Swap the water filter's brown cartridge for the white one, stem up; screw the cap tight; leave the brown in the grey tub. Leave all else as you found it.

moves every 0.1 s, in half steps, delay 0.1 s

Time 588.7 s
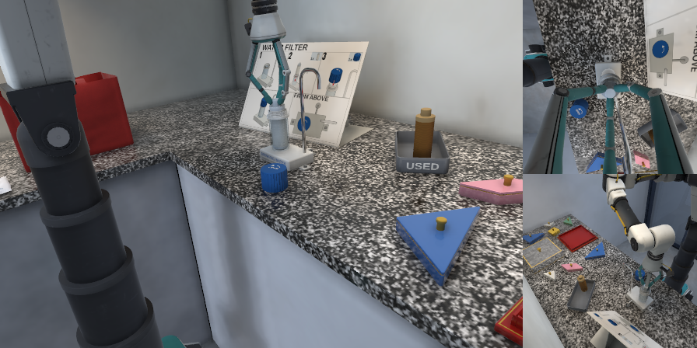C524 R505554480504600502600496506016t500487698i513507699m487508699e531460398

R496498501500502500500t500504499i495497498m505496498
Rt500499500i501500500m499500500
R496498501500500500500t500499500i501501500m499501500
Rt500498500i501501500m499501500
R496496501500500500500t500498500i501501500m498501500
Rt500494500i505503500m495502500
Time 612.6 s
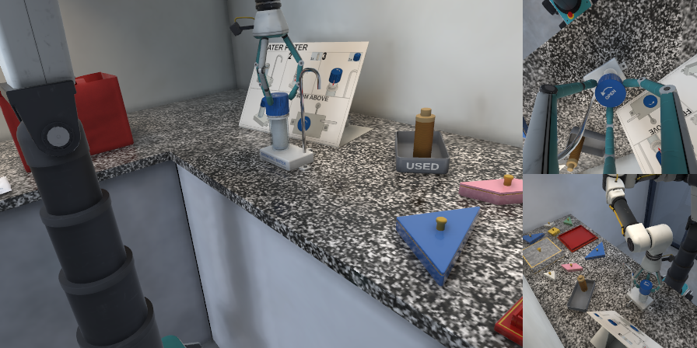C524 R506553480500600500544500590057t500466699i531518699m469518700e531460398

R496498501500522500500t500501500i499500500m501499500
R496498501500542500500t500512497i485492496m516490496
R498498501500564500500t500524493i470483490m531481489
R498498501500592500500t500532489i460478484m541475483
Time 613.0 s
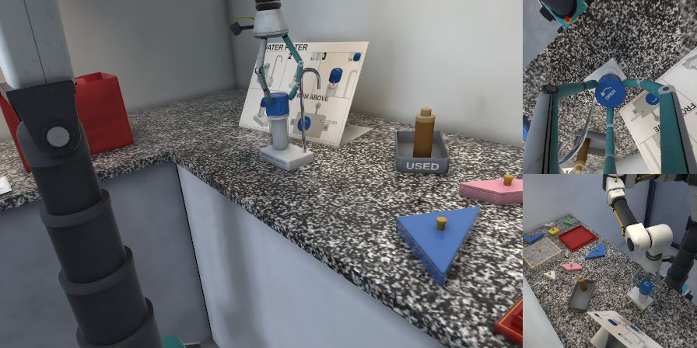C524 R505553480500600500554500584054t500468699i529516699m470518700e531460398

R498498501500614500500
R498498501502630499500i460480484m539475484
R498496501502636499500i459480484m538474484e499492502
R498496501500638500500t500529491
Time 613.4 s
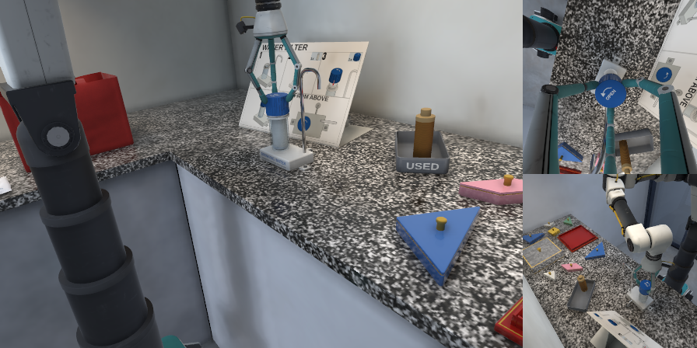C524 R505553480500600500591500541051t500470698i529515699m472518699e531460398

R498496501500638500500
R498496501500638500500
R498496499500638500500
R498498499500638500500e499492502
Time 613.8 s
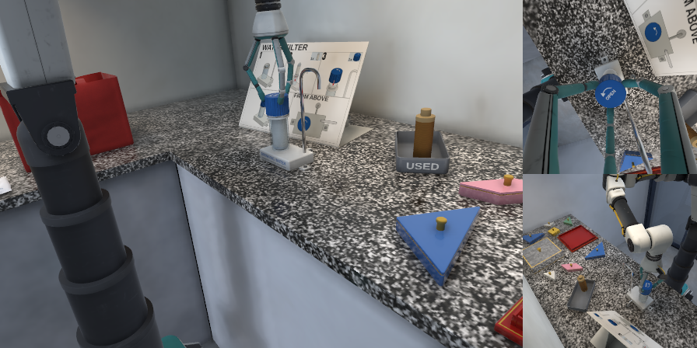C524 R505553481500600500593500465051t500470698i528515699m472518699e531458398

R498498499500638500500i459481484m538474484
R497496497500638500500
R497496497500638500500
R497498497500638500500
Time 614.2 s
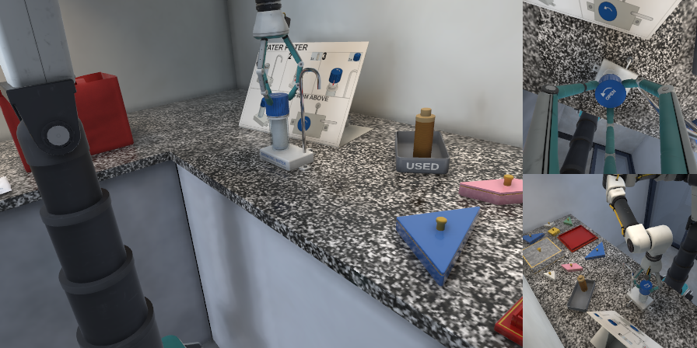C524 R506553481500600500541500409051t500470698i528516699m472517699e531457399

R495498497500638500500e499490498
R495496497502638499500
R495496497500638500500t500530491i459482485m539474484
R493496498500638500500
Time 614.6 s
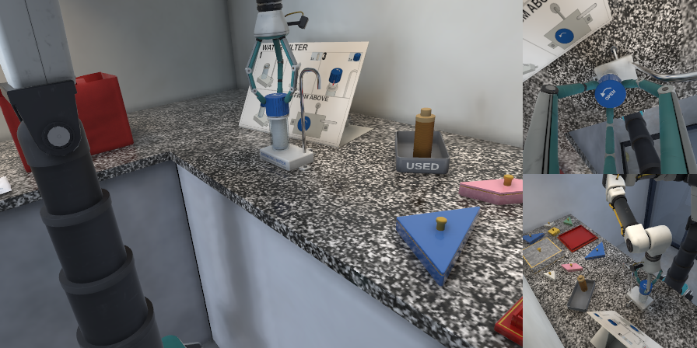C524 R506553481500600500474500403051t500469698i528516699m471517699e530456399

R494498500500638500500
R494498500500638500500
R494496500500638500500e497490505
R494496500500638500500
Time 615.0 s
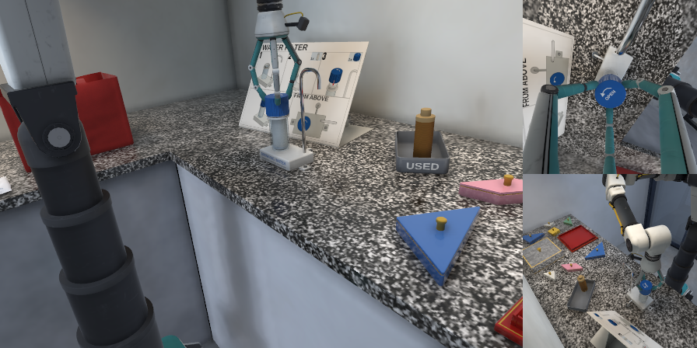C524 R506553480500600500409500458051t500469698i527516699m470516699e530455399

R494496500500634500500
R494498502499618498500
R494496502499596498500
R494496502499560498500i461481485m540476484
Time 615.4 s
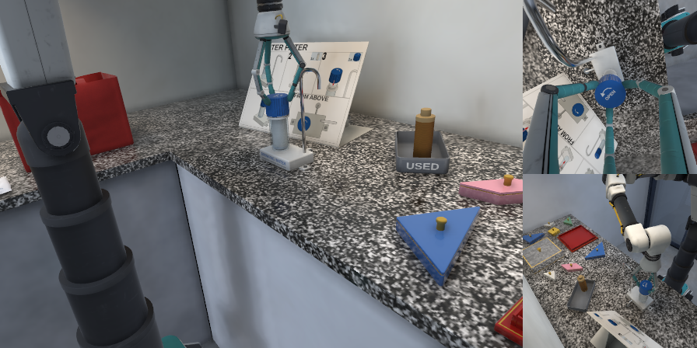C524 R506553480500600500405500532051t500469698i527516699m470516699e530453399

R496496501502532499500
hold
hold
hold
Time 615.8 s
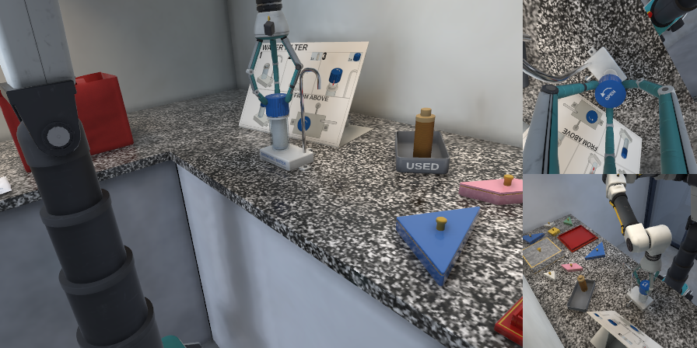C524 R506553480500600500417500556051t500470698i527516699m471517699e530452399

hold
R495496504500498500500t500515496i479490494m521487494
R495496504500496500500t500501500i500500501m500500501
R497496503499494498500t500499500i501501500m499501500
R497498503499488498500t500499500i501501500m499501500
R496498501499470498500t500499499i501501499m499501499
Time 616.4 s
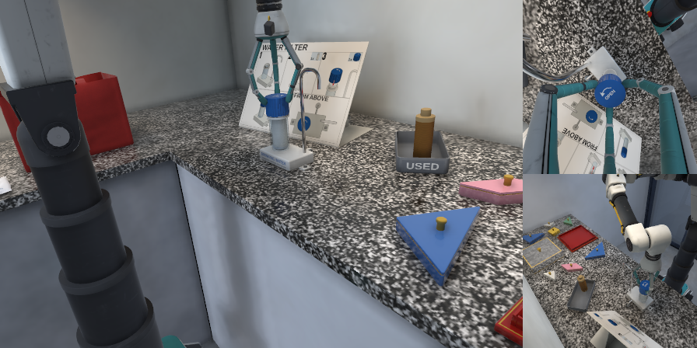C524 R506553480500600500417500555055t500467699i529517699m469517700e530452400

R496498501500446500500t500499500i501501500m498502500
R496498501498414501500t500496500i504503500m497502500e501504498
R498498501498388501500t500495501i504502500
R498498501500370500500i503501500
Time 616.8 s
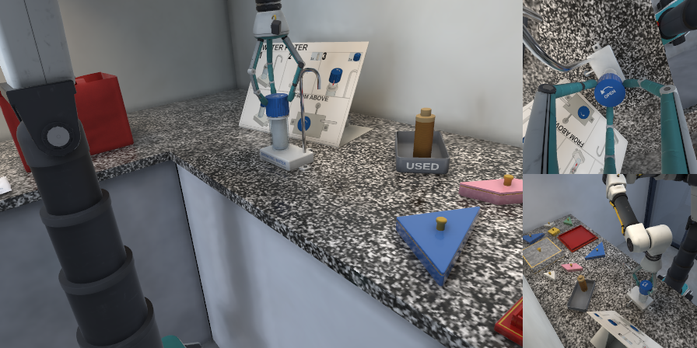C524 R506553480500600500405500532060t500464699i531518699m467519699e530453400

R496498501500364500500
R498498499499360498500
R496498499499360498500
R496498501499358498500
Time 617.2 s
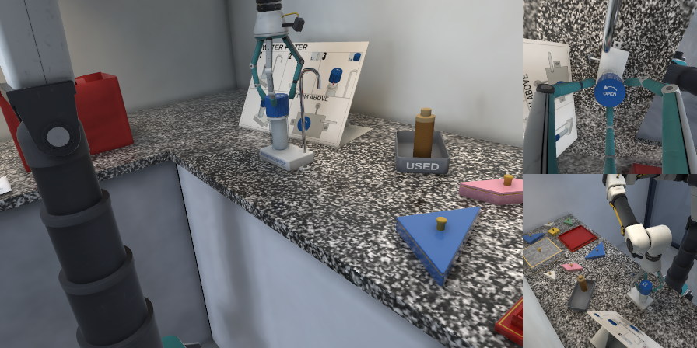C524 R506553480500600500409500458065t500461699i534519699m466519699e530454399

R496498501500358500500e503508495
R496498501500358500500
R496498501500360500500
R496498499500360500500
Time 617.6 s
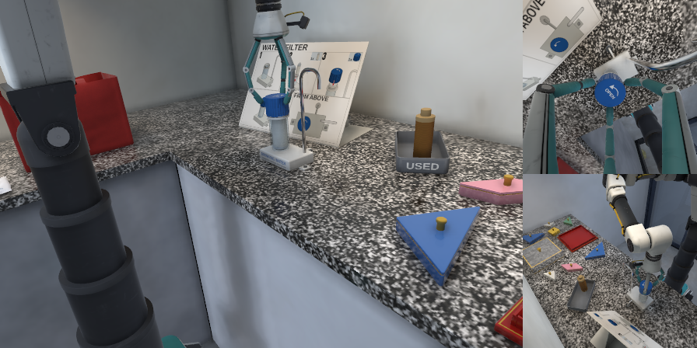C524 R506553481500600500467500406065t500461699i534519699m466519699e530456399

R496498499499360498500
R498498499499358498500
R496498499500358500500
R496498499498358501500e501506498
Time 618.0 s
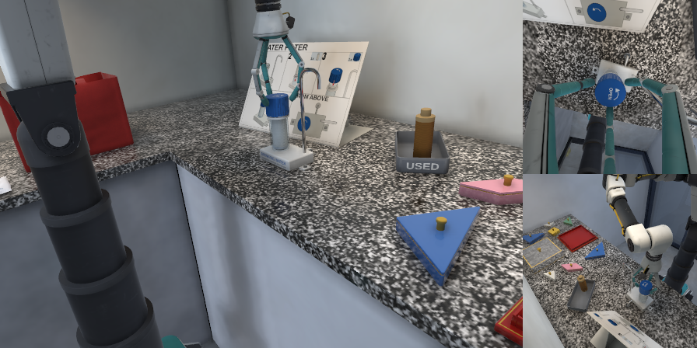C524 R505553481500600500535500406065t500461699i534519699m466519699e531458399

R498498499498360501500
R498498499499360498500
R498498501500360500500
R498498499500358500500
